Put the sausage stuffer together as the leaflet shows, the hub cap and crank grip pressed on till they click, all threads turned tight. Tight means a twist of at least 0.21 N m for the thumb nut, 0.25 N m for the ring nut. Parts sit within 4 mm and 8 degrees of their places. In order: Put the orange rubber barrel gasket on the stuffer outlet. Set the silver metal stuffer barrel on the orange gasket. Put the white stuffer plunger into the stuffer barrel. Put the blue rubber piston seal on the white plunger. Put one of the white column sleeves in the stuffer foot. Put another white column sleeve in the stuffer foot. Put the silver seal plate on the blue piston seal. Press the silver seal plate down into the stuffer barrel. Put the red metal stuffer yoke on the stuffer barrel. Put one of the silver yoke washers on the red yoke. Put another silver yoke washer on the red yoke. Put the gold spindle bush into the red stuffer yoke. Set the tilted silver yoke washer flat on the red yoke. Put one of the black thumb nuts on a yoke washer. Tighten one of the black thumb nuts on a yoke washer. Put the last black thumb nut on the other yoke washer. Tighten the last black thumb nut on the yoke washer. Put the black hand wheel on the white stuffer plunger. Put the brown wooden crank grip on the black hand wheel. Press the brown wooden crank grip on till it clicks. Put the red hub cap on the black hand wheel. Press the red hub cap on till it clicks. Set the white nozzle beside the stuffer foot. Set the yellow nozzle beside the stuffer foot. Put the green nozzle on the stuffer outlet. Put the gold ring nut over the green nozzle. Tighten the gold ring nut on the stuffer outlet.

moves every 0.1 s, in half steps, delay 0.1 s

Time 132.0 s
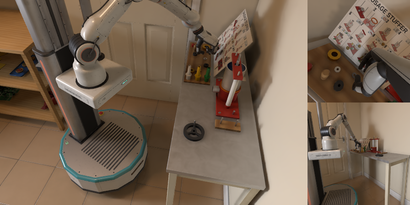C546 R589704558501600500600499500012t524543654i525590657m509562606r486557594l470555585e480584508

R498532499
R498534499
R498526499500500500500
R498518499
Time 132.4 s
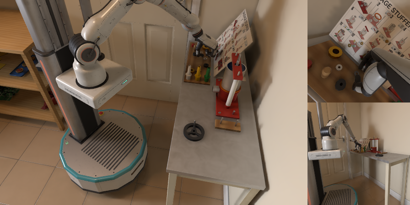C546 R589711558500600500600500500012t524543654i525590657m509562606r486557594l470555585e482588510

R498510499
hold
hold
R497496500
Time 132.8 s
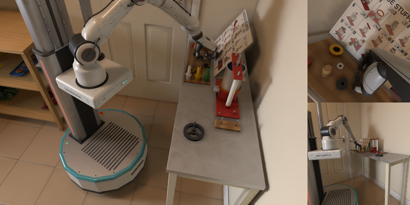C546 R589713558500600500600500500012t524543654i525590656m509562606r486557594l470555585e483588510

Rt500503500i500497500
R498496499t500506500i501495500
Ri501495500
Ri501495500
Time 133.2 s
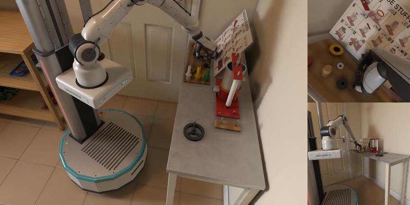C546 R589713558500600500600500500006t524547654i525587657m509562606r486557594l470555585e483588510

Rt500497500i500499500
Rt500500499i500498498m500500498r500500498l501500499
Rt500502498i500496497m500499495r500500496l501501496
Rt501505498i501495498r500500496
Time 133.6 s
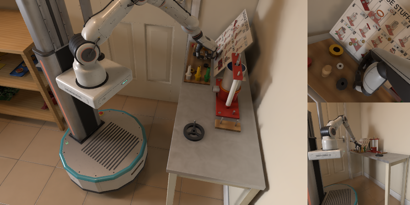C546 R589713558500600500600500500005t524547654i525584656m509562603r486557592l470556583e483588510

Rm500500495r500500496l501501496
Rt500503499i500497499m500500495r500500496l501501496
Rt500502500i500498500m500500496r500500496l500500497
Rm500501497r499501497l500501497
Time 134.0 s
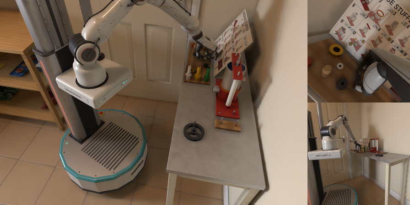C546 R589713558500600500600500500005t524547654i525584656m509561597r486557587l470557578e483588510

Rm500501499r499502498l500500499
hold
R498498499
R498494499
R498492499
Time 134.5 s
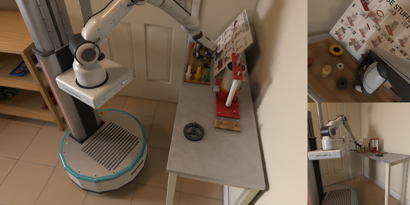C546 R589712558500600500600500500005t524547655i526584657m509562596r486559585l470557577e483588510

R500486500t500503499i500497499m500500501r500500501l500500501
R497480500
R497470500
R498468499
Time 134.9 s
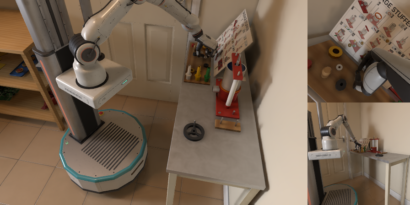C546 R589709558501600500600499500005t524547655i525584657m509562596r486559586l469557578e481586509

R498478499
hold
R498498499
hold
R499496494
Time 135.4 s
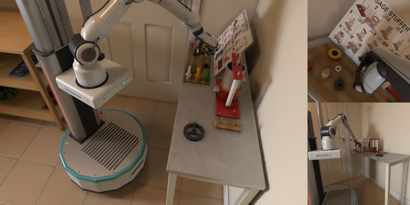C546 R589706558500600500600500500005t524547655i525584657m509562596r486559586l469557578e481585509

R497484472500502500500
R494470447500504500500
R494460424500506500500
R492454410500510500500
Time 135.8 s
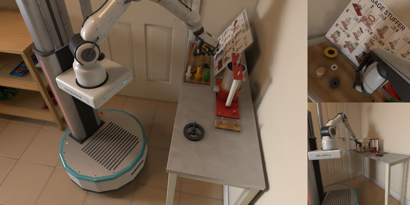C546 R588702550501600500600499498005t524547655i525584657m509562596r486559586l469557578e478579503

R490452406502512501500
R489450405500512500500
R486450405500512500500t501504499i501496498m500500499r500500499l501500499
R483448405499512502500m500501498r500501498l501501498
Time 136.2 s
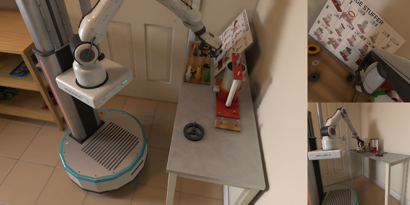C546 R587692530501600501599499489005t524547655i525584657m509562596r486559586l469557578e471569493

R479446410499512502500t501505498i501495497m500501497r500501497l501501497
R478444411499512502500t500505498m500501496r500501497l500501497
R474442413499514502500m500501496r500501497l500501497
R471440414499514502500r500501497
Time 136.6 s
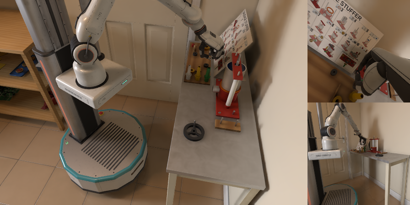C546 R583680510501600502598499480006t524547655i525584657m509563592r486559582l469558574e462562484

R468438418499514502500m500500498r499501497
R468436421499514502500
R471434421499514502500
R475434419499514502500
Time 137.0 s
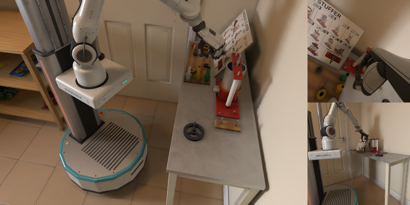C546 R576667492502600502595499470006t524547655i525584657m509564589r485560580l469559573e450556478

R484434416499514502500
R496438415499512502500
R515446413
R535456410
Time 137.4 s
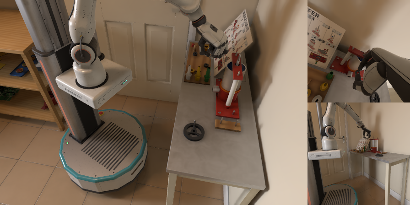C546 R574653474502600502592499461006t524547655i525584657m509564589r485560580l469559573e444554474

R550468414
R562476419
R568490424498502499500
R570502428
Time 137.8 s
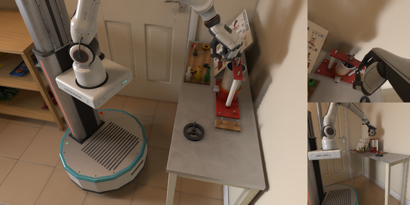C546 R586647456501600502592500461006t524547655i525584657m509564589r485560580l469559573e455558470

R560518443
R541526464
R519518482
hold
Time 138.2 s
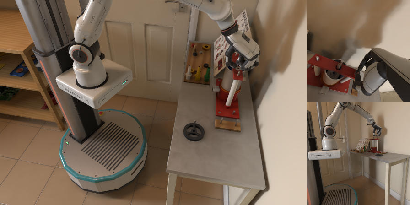C546 R598651446500600502592501461006t524547655i525584657m509564589r485560580l469559573e465563466

hold
hold
hold
R497500500
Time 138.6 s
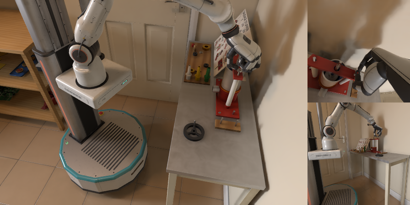C546 R598652445501600501592499461006t524547655i525584657m509564589r485560580l469559573e465563466

hold
R496500502
hold
hold
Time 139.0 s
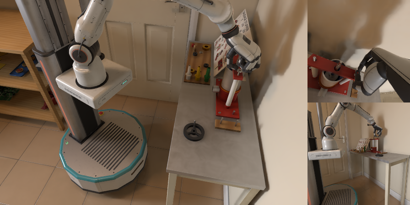C546 R598652445501600501592499461006t524547655i525584657m509564589r485560580l469559573e465563466

hold
R498498499
R500498497
R500504497
R497510498
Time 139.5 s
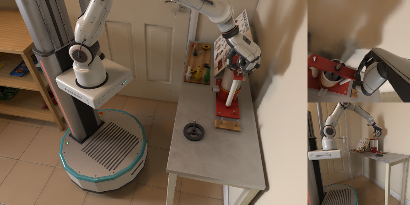C546 R599652445501600501592499461006t524547655i525584657m509564589r485560580l469559573e466563466

hold
hold
R497496500
hold
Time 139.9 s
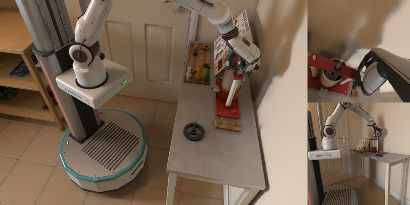C546 R599654445501600501592499461006t524547655i525584657m509564589r485560580l469559573e466563466

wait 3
R498496499
hold
R496496499
hold
hold
R498508499
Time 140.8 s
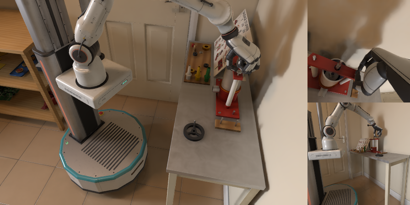C546 R598654445501600501592499461006t524547655i525584656m509564589r485560580l469559573e466563466

R498516499t501504498i501497499
R497512500t500502499i500499499
R497502500t500499500i500501500
Rt500498500i500501500
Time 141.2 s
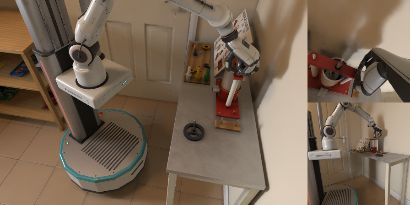C546 R599656445501600501592499461006t524547655i525584656m509564589r485560580l469559573e467564466

Rt500497500i500502500
Rt500497500i499505500m500499506r500497504l500500503
Rm500499508r500497509l500499505
Rm500500508r500500507l500498504
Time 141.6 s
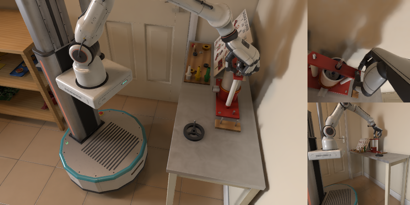C546 R599656445501600501592499461011t524544655i525589656m509562595r485558584l468559576e467564466

Rm499500508r500500504l501497507
Rm499499507r500500503
Rm500500503r500500503l501501504
Rm500500503r500500503l501500502
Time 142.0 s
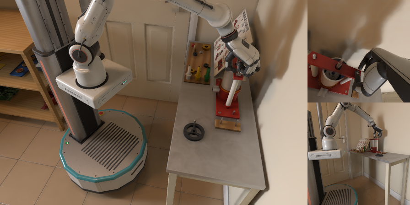C546 R599656445501600501592499461012t524543655i525590657m509562603r486558590l469556582e467564466

Rr500500503l501500502
hold
Rr500499502l500499501
R497492500
R497468500
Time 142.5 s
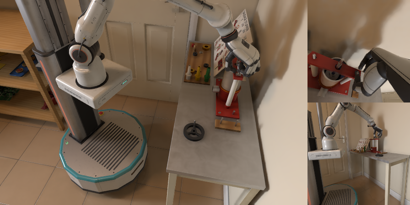C546 R599656445501600501592499461012t524543655i525590657m509562605r486557593l469555585e467564466

R497444500i500501500l501500500
R494436508
R489446524
R482452552500498500500
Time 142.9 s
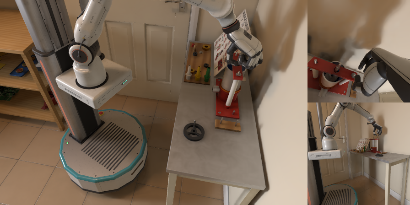C546 R598645448502600501592499461012t524543655i525591657m509562605r486557594l470555585e463561467

R472456577500494500500
R465470592500478500500
R462486597500462500500
R463502596500450500500
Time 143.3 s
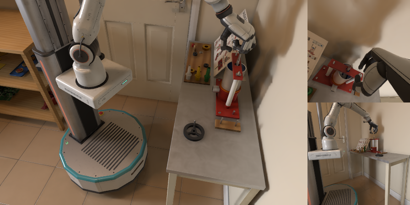C546 R591638466502600500597498475012t524543655i525591657m509562605r486557594l470555585e454557472

R463512596502446501500
R465520592502446501500
R468526589502446501500
R471532592504444501500
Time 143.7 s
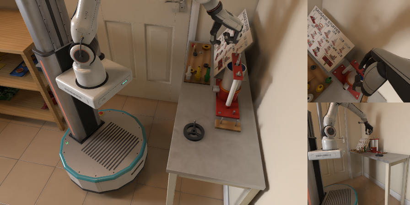C546 R584642487501600499599499515012t524543655i525591657m509562605r486557594l470555585e450555473

R473538593504446501500
R477542594503448500500
R483542593503448500500
R487544594503450502500
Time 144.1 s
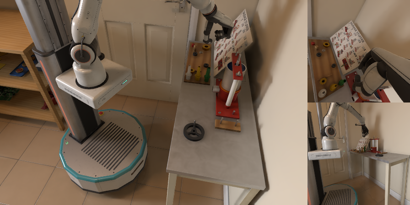C546 R579651507501600500585499553012t524543655i525591657m509562605r486557594l470555585e454557476

R490548594503452502500
R494548595503456500500
R498548593503458500500
R503548594503460500500
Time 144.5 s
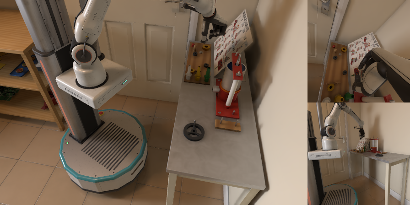C546 R578661528500600499562500578012t524543655i525591657m509562605r486557594l470555585e465563481

R507550592503462500500
R508552593503464500500
R511554590503464500500
R510556587503466500500
